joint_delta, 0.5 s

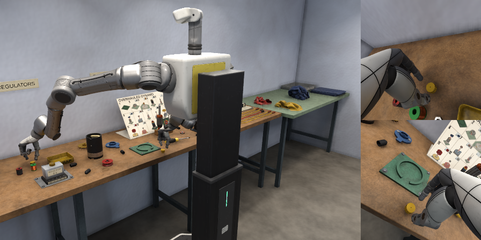R joints 49 37 -112 129 -3 -94 121, 382 -77 852, 0 0 -100, 100 -1 0, 20, tips 14 25 135, 17 76 136, 7 47 80, -11 43 71. L joints 66 56 -120 60 52 -28 109, 728 585 852, 0 0 -100, -71 -70 0, 20, tips 14 -25 135, 16 -76 136, 7 -47 80, -11 -43 71. Torso joints 846. Base. Camera -900 969 1538, 70 -65 -30, -68 -74 1

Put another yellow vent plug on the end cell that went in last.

R488478494444494529506490t501507500i500493500m500500500r500500499 L467443500410545523464489t501492500i500507500m500500501r500500500
